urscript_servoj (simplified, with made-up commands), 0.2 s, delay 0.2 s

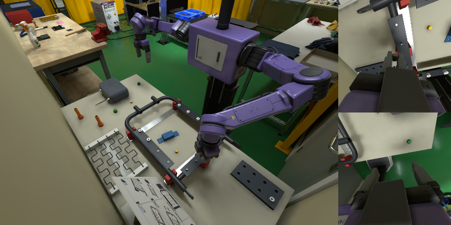R joints 150 96 50 134 -28 -138 94, 340 -350 253, 0 0 -100, 0 -100 0, 94. L joints 116 56 52 92 -50 -89 27, 539 340 144, 0 1 -100, -48 -88 0, 17. Torso joints 755. Base. Camera 848 488 750, -45 -52 -73, -75 66 -2
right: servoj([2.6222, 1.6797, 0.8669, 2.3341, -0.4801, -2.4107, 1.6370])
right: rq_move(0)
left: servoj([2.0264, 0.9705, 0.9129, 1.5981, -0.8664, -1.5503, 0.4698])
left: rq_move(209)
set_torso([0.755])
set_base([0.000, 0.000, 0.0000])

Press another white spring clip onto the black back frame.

right: servoj([2.6220, 1.6810, 0.8671, 2.3337, -0.4798, -2.4111, 1.6362])
left: servoj([1.9312, 0.5731, 0.9681, 1.3200, -0.7233, -1.5159, 0.6852])
left: rq_move(255)
set_base([0.000, 0.000, 0.0001])
